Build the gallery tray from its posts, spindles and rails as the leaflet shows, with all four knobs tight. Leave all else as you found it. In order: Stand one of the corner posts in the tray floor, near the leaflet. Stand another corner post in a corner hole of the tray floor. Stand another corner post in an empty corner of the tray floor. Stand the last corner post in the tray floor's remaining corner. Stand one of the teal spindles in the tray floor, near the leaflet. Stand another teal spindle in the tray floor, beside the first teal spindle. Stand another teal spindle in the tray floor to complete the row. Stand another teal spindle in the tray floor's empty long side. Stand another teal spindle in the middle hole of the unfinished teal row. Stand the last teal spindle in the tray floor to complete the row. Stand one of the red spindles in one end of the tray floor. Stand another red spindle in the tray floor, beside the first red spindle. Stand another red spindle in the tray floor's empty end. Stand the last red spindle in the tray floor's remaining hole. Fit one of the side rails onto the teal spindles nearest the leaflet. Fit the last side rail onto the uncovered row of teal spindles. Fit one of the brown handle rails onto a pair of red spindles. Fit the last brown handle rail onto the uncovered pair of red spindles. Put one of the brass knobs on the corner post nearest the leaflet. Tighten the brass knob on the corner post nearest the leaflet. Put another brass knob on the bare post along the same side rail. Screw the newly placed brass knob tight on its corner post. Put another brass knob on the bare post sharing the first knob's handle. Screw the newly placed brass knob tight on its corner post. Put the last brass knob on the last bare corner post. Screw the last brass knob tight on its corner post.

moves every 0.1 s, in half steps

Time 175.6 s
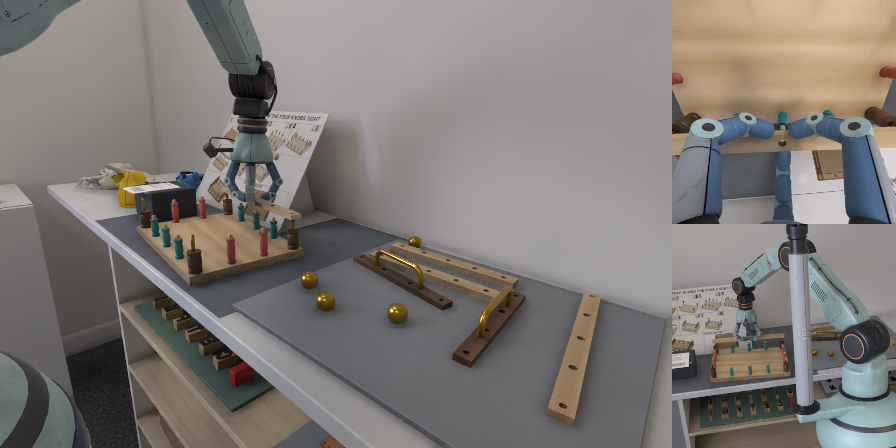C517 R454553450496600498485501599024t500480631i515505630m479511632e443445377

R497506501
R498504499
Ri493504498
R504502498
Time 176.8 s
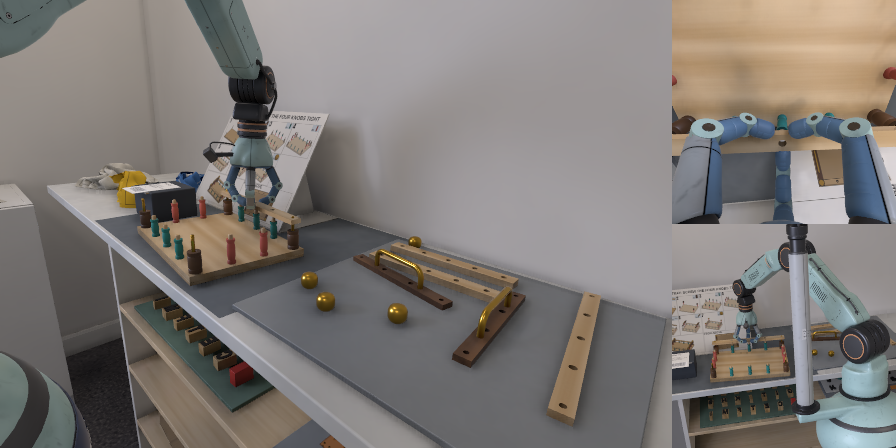C517 R454555450496600498485501599024t500480631i515506631m479511632e443446378

R503502502
hold
R498500503
Rt500501499
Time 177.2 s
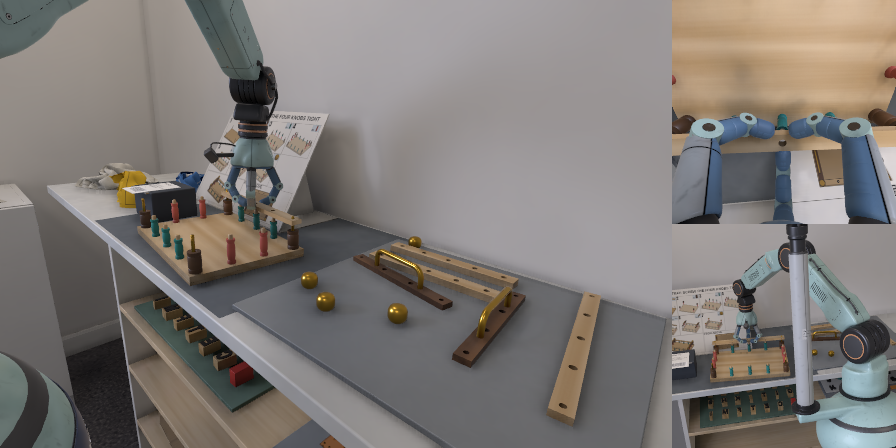C517 R454555450496600498485501599024t500480631i515506631m479511632e443446378

hold
R501500498m509494495
hold
Ri493505497
hold
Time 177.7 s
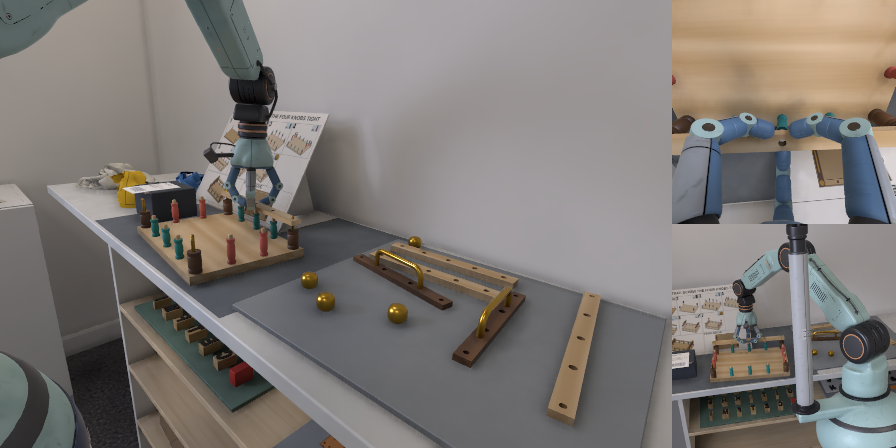C517 R454556450496600498485501599024t500480631i515506631m479511632e443446378

hold
hold
R500508500t500502499i492504497
R500514500499500502500m510493495
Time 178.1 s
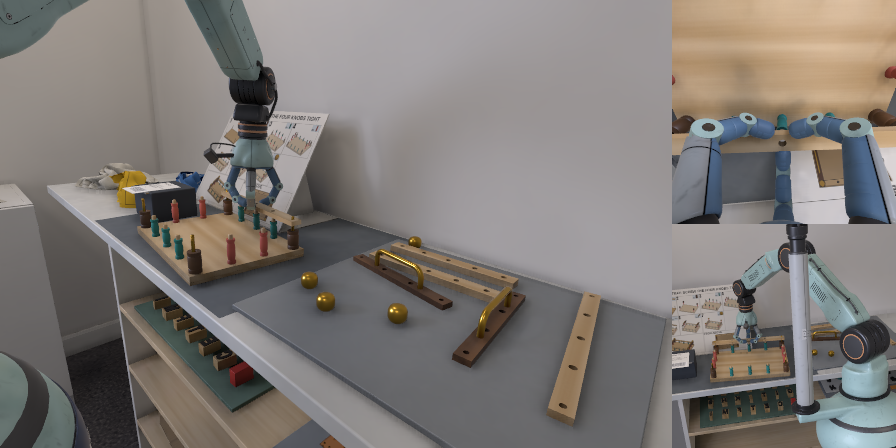C517 R454556450496600498485501599024t500480630i515506631m479511632e443446378

R500516500
R500514500499502502500
R500510500
R500504500501500503500
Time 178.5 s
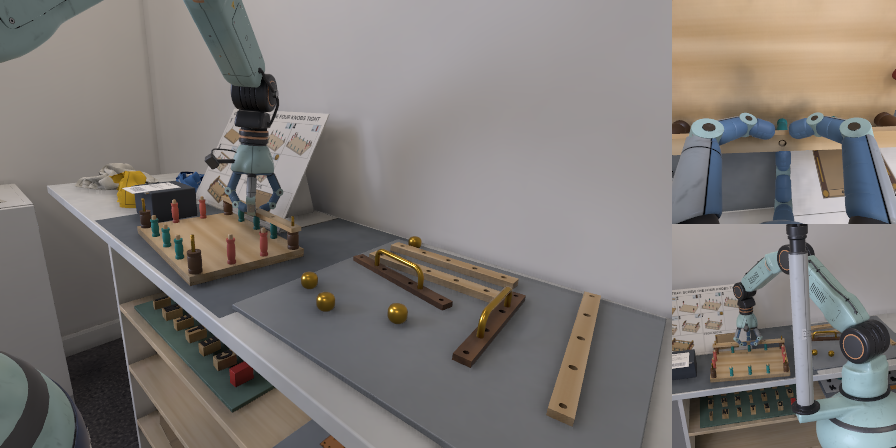C517 R454559450495600498485502599024t500480630i515506631m479511633e444448379

hold
R500502500500500500500
Rm510493494
hold
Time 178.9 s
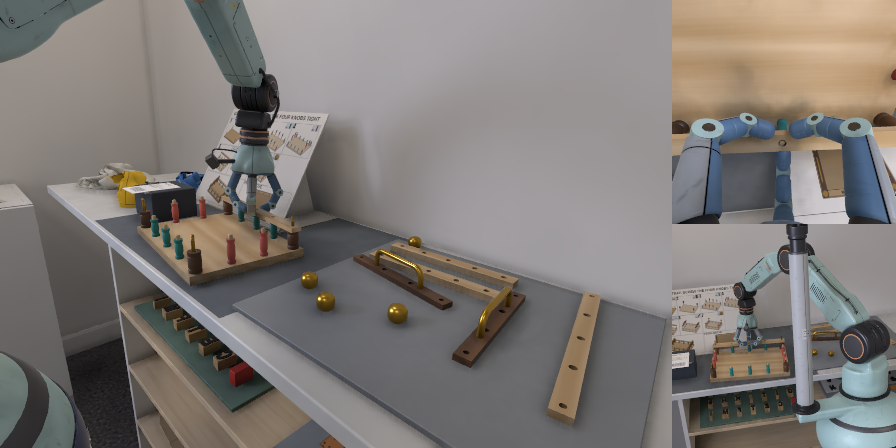C517 R454559450494600498485501599024t500480630i515506630m479511633e444448379

hold
Rt500501500i496501499m505496498
Rt500500499i499500500m501500500
R500500500t500498500i502501500m498501500
Rt500495501i504502500m497502500
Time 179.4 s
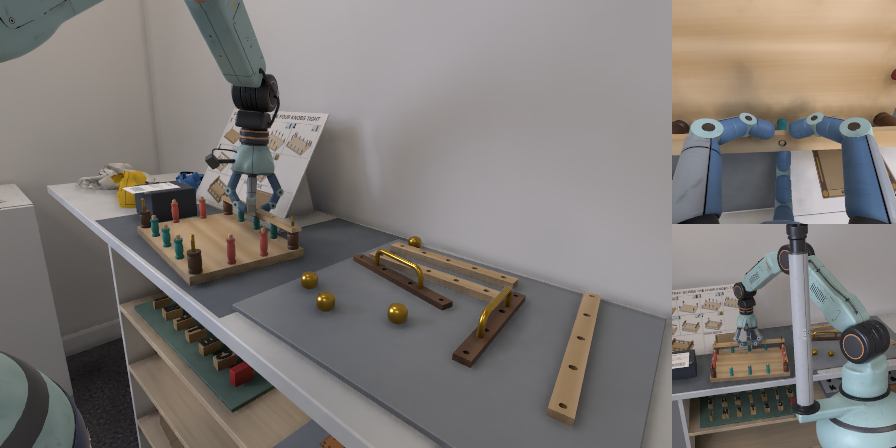C517 R454559450494600498485501599025t500480630i515506631m478512633e444448379

Rt500489503i511508501m493504501
Rt500490502i512509501m492505501
Rt500494501i508507501m497503499
Ri504504501m500501499
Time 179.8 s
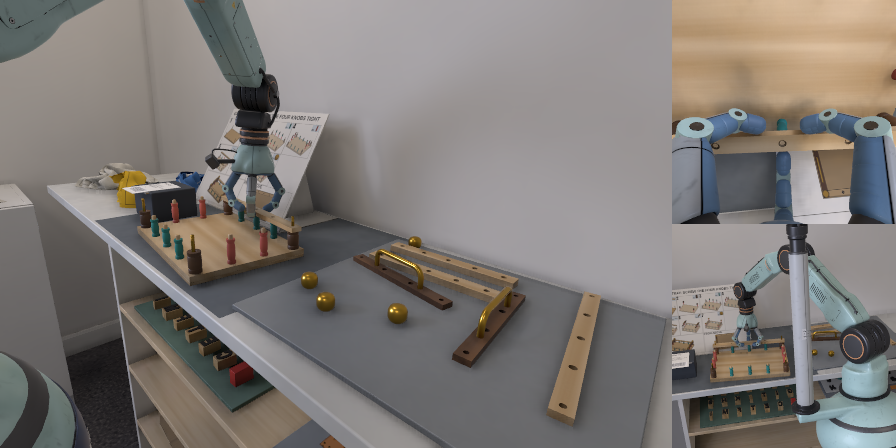C517 R454559450494600498485501599044t500470632i525513631m472516634e444448379

R500486500
R501462498i500501501
R512442488500504500500
R530430474500510500500
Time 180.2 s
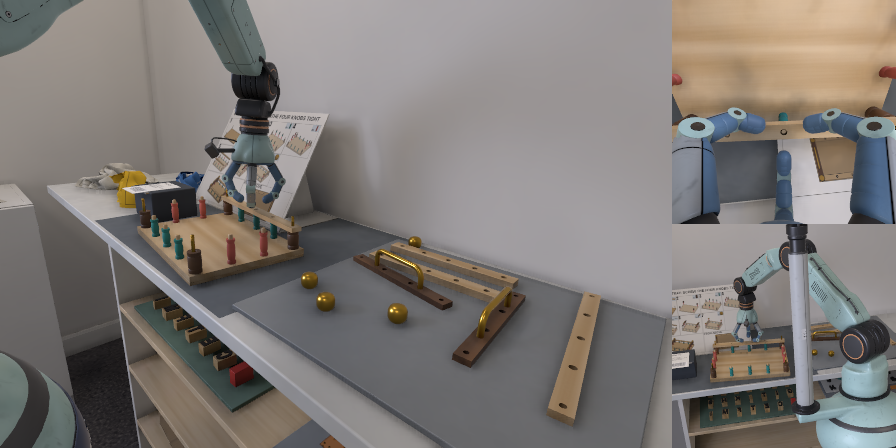C517 R455551449494600498486501599046t500469632i527515632m473516633e444444376

R554440458500516500500
R571470445498522499500
R580494439498524499500
R583506434498526499500
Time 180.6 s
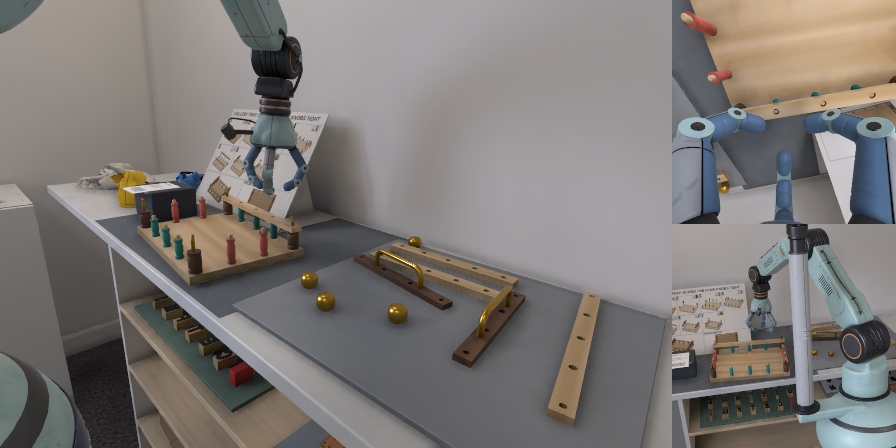C517 R469544438495600499501501600046t500469632i527516633m473516633e450435367

R583510434499526497500
R582510436499526497500
R581510437498526499500
R584510437498526499500
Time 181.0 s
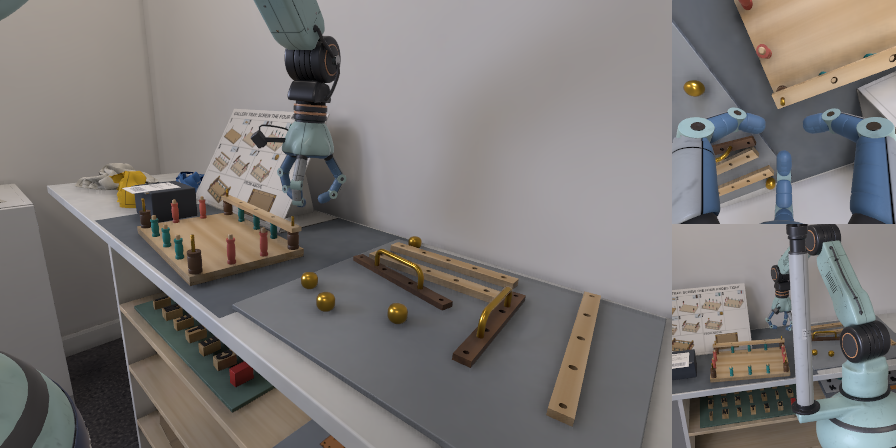C517 R487546424495600500521501598046t500469632i527516633m473516633e457432360

R583512434499526497500
R582510436499524497500
R582510436498524499500
R584510437498526499500
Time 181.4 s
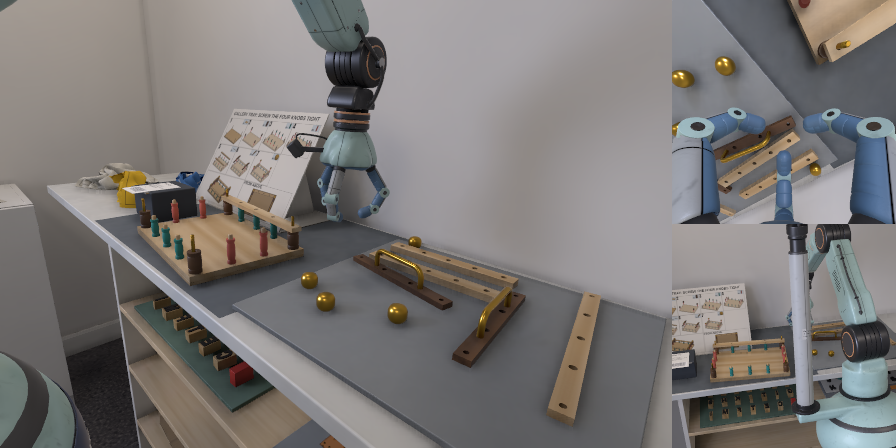C517 R505548409496600500539501592046t500469632i527516633m473516633e465432354

R584510437499526497500
R581510437499526497500
R582510436499526497500
R582510436499526497500
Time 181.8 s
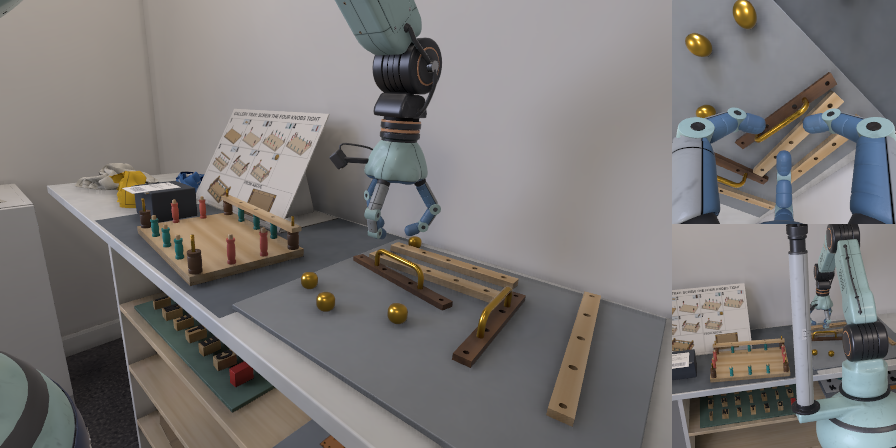C517 R523550395497600501557501582046t500469632i527516633m473516633e473433348

R582510436498526499500
R582510436498526499500
R585510435498526499500
R584510437499526497500
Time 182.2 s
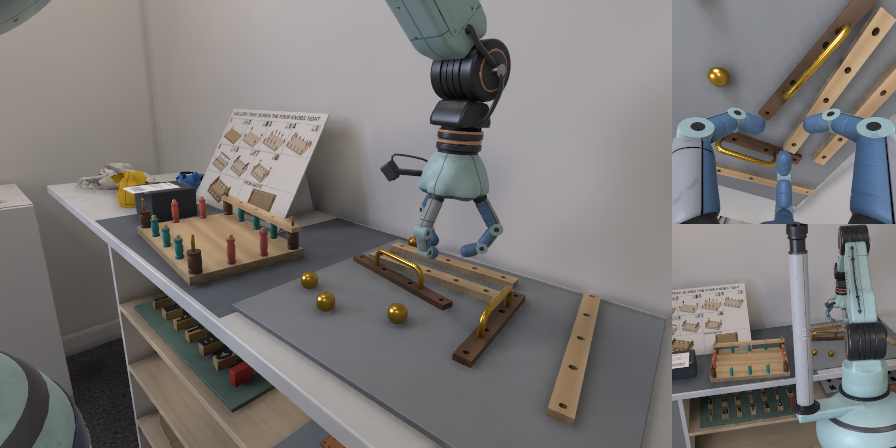C517 R541552381497600501572501569046t500469632i527516633m473516633e482438343

R582510436499526497500
R582510436498526499500
R582510436498524499500
R584510437498524496500
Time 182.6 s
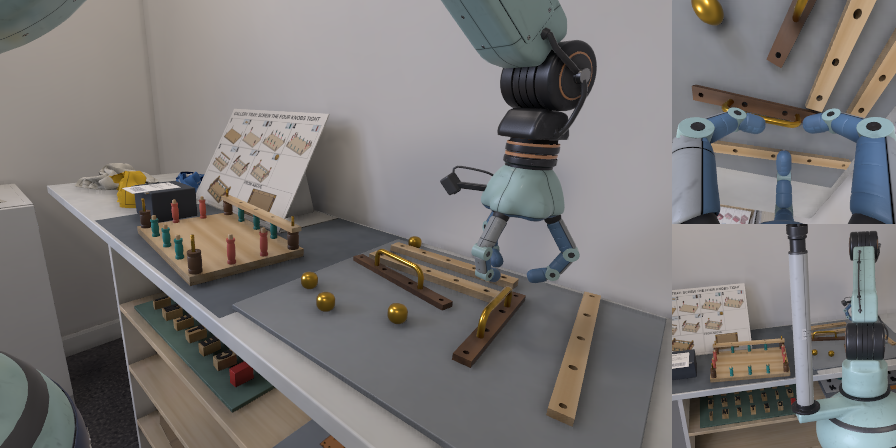C517 R559555366498600501584502554046t500469632i527516633m473516633e492445337

R577512440498524496500
R565514448498522499500
R548518464500516500500
R526522481499508497500
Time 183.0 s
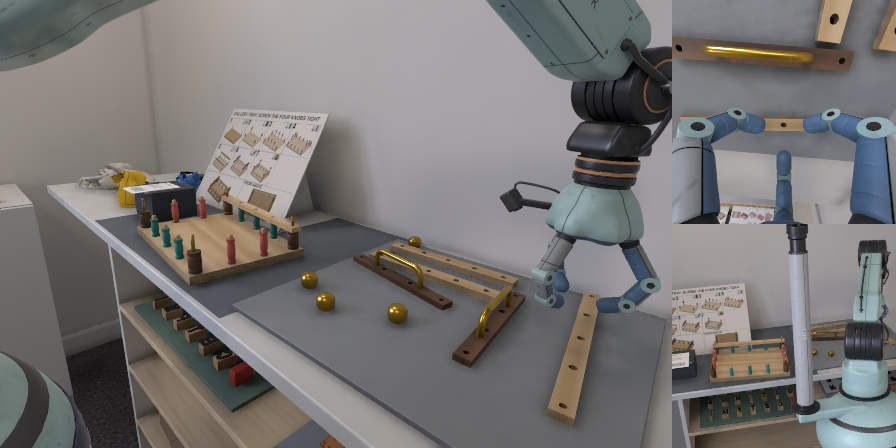C517 R574558355498600500592502540046t500469632i527516633m473516633e500454332

R511520490
hold
R502502501500500500500
hold
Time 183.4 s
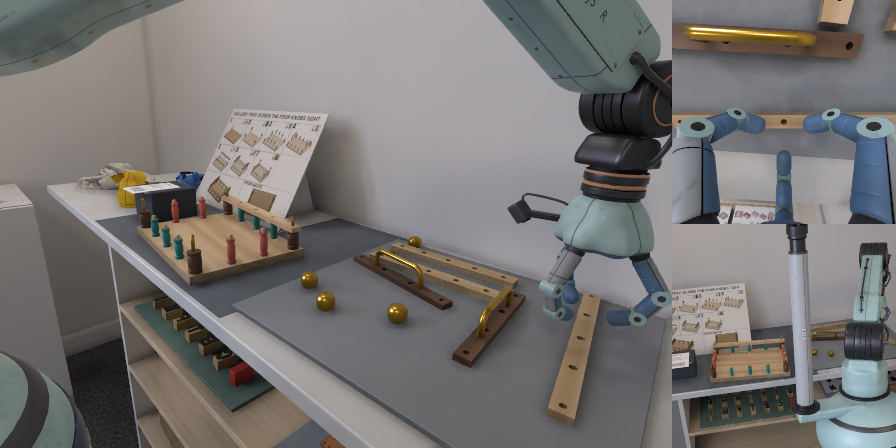C517 R575560354499600500592501539046t500469632i527516633m473516633e501455332

hold
hold
R497518501
R497536501
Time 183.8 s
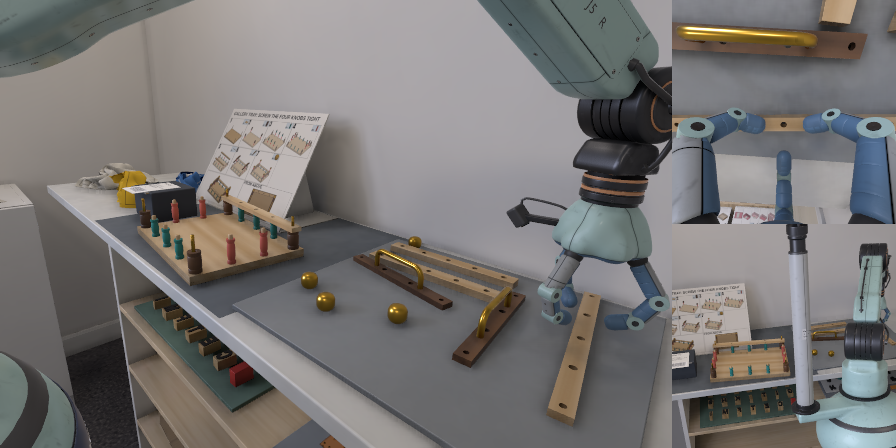C517 R575562354499600500592501539046t500469632i527516633m473516633e502456332

R500542500
R500536500
R500526500
R500514500
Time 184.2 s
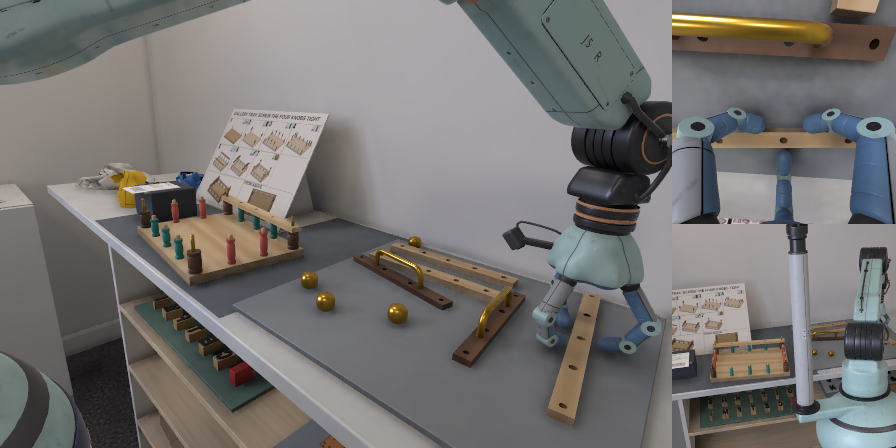C517 R575569354499600500592501539046t500469632i527516633m473516633e504460333

R500508500
hold
hold
Rt500504500i495497500m505497500
R500500500t500510500i490494500m510494500
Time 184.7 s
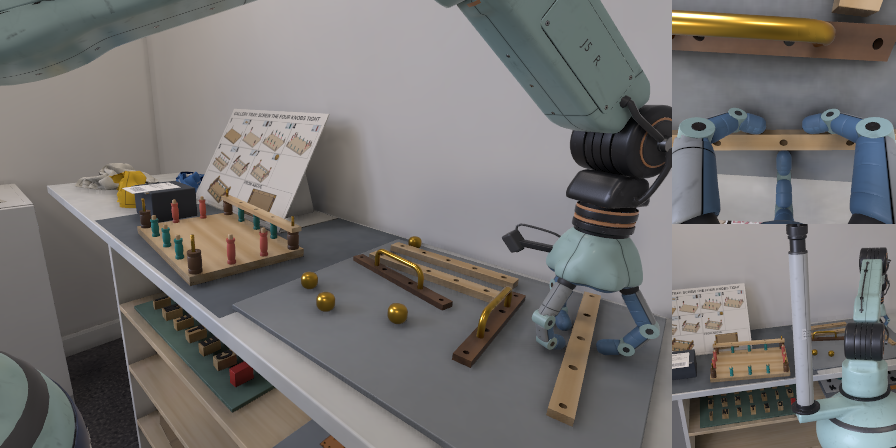C517 R575570354499600500592501539045t500470632i526515633m473515632e504461333

hold
Rt500504500i496497500m504498500
Rt500498500i499500499
R500500500t500499499i497500498m504498497
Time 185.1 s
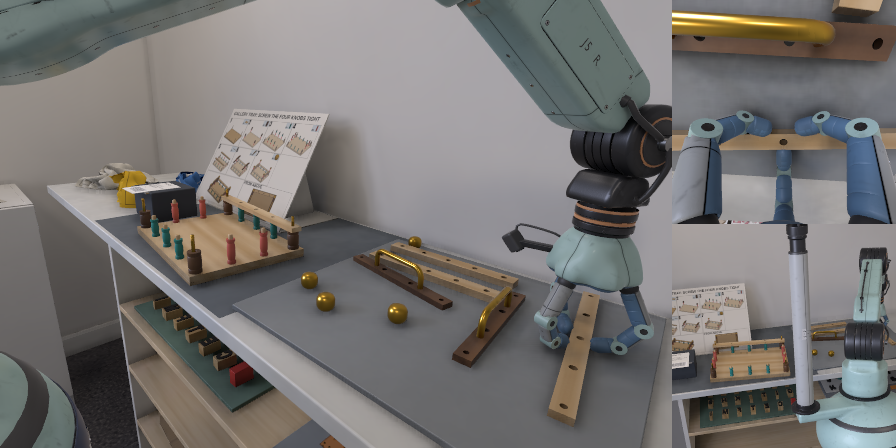C517 R575570354499600500592501539031t500476632i520510633m479512633e504461333

Rt500502498i494498496m507496496
Ri494498497
Rt500504499i493497497m507496497
hold
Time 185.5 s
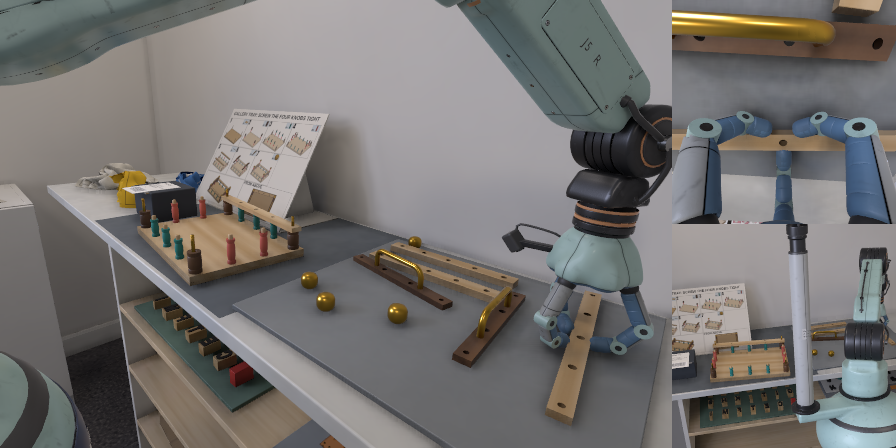C517 R575570354499600500592501539027t500478632i517508631m480511632e504461333

hold
hold
Ri496500498m508496496
hold
hold
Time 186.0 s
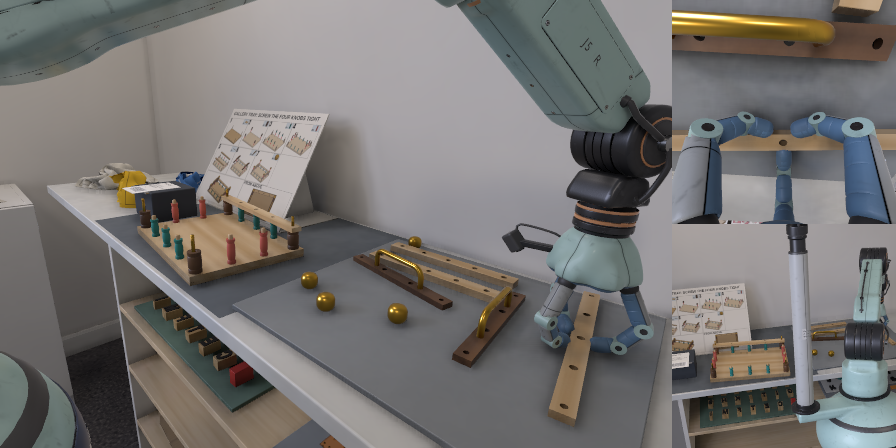C517 R575570354499600500592501539026t500478632i517507631m480512632e504461333

Ri496501498
hold
Rm507495496
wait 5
Ri495502498
R500498500
R500494500
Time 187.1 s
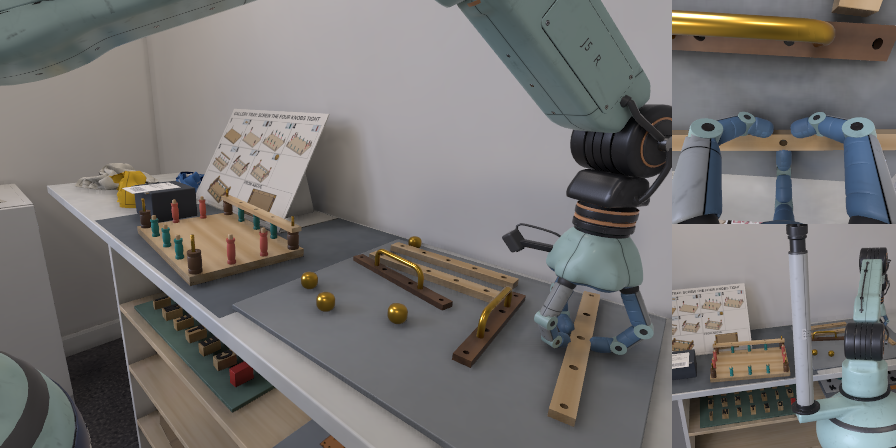C517 R575570354499600500592501539026t500478632i517507631m480511632e504461333

R500486500
R500478500
R500474500
R500472500
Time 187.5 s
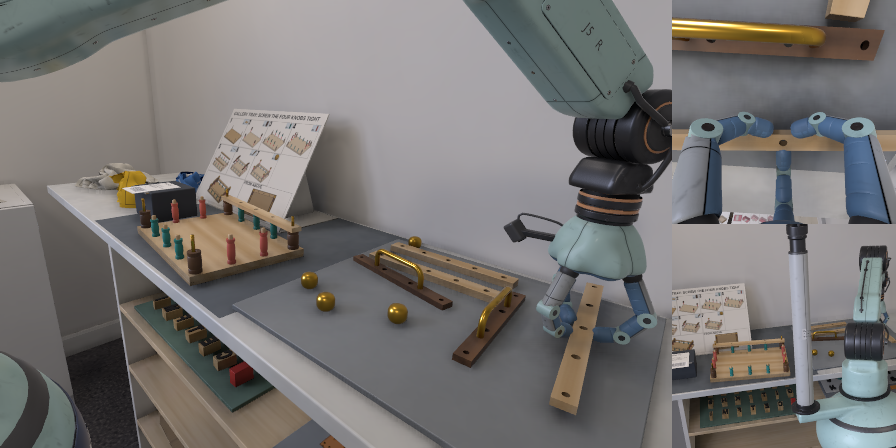C517 R575566354499600500592501539026t500478632i517507631m480511632e503458333

R500476500
R500486500
hold
hold
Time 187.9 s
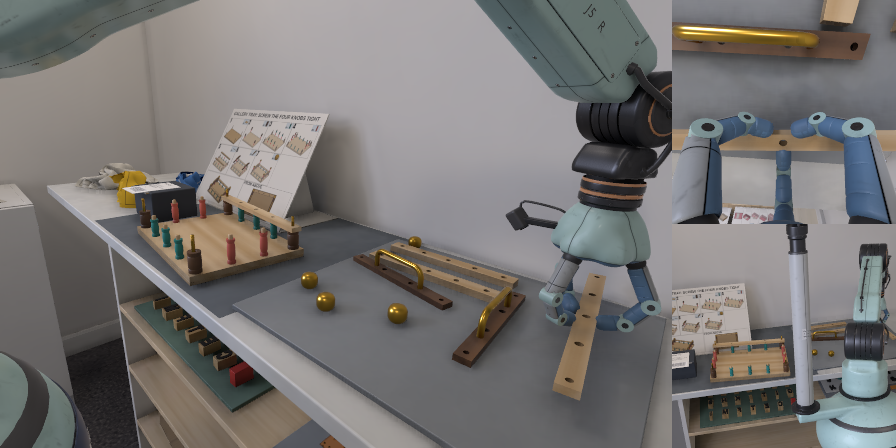C517 R575563354499600500592501539026t500478632i517507631m480511632e502456332

hold
R494476501t500504498i493501498m510494495
R485452505500496500500t500504497m510494494
R457446516500490500500i493501497
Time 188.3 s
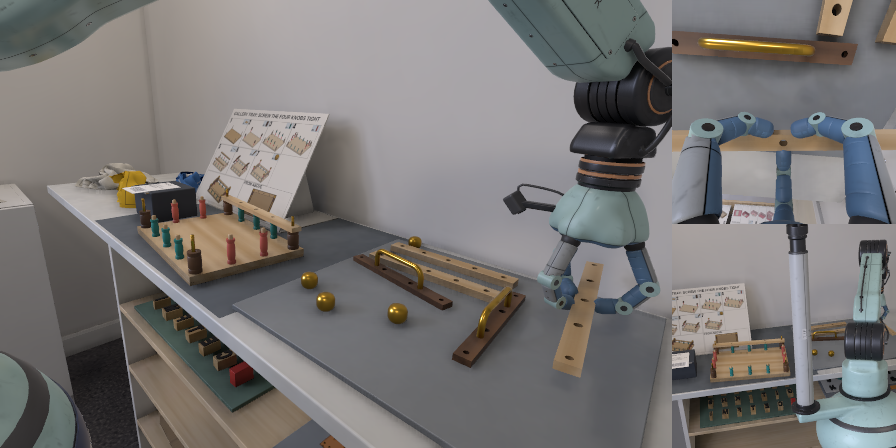C517 R572556355500600500591501541026t500479631i516507631m480511632e500453332

R429456527500484500500i493498496
R412472535499478502500
R405486540499476502500
R405494540499476502500i494500497
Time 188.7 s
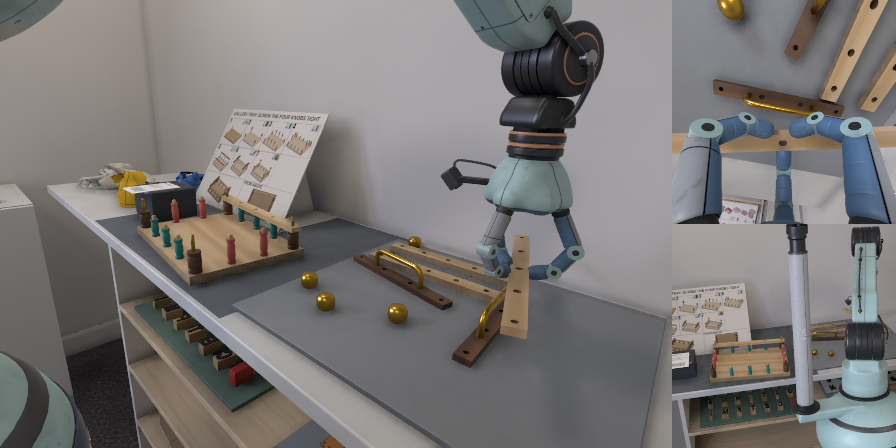C517 R556551362500600499585501553025t500479631i516506630m480511632e488439335

R403496539501476503500
R403498539501476503500
R402496541502476501500
R403496539500476500500
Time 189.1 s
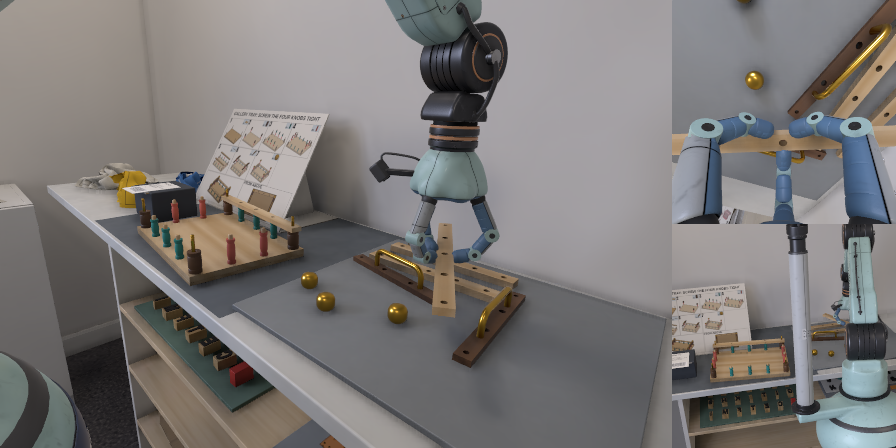C517 R535550371500600500573500568024t500479631i516505630m480511632e477430338

R403496539499476502500
R403498539501476503500i494502497
R403496539501478503500
R405496540499478502500
